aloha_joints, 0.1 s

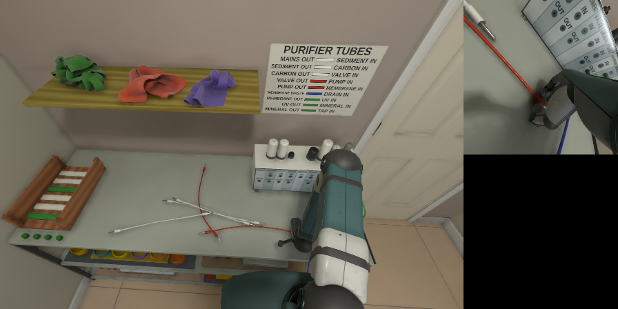R joints 18 79 120 -59 -16, 418 -113 800, 0 -17 -98, 99 -10 2, 11, tips 18 29 107, 17 65 107, 7 44 74. Torso joints 844. Base. Head 2 48. Camera 19 176 1794, 67 2 -74, 4 -100 0
[0.321, 1.387, 2.097, -1.024, -0.277, 0.11, 0.018, 0.029, 0.107, 0.017, 0.065, 0.107, 0.007, 0.044, 0.074, 0.844, 0.000, 0.000, 0.000, 0.036, 0.839]

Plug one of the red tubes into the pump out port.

[0.317, 1.396, 2.088, -1.026, -0.274, 0.06, 0.018, 0.032, 0.107, 0.018, 0.060, 0.107, 0.007, 0.044, 0.073, 0.844, 0.000, 0.000, 0.000, 0.035, 0.839]
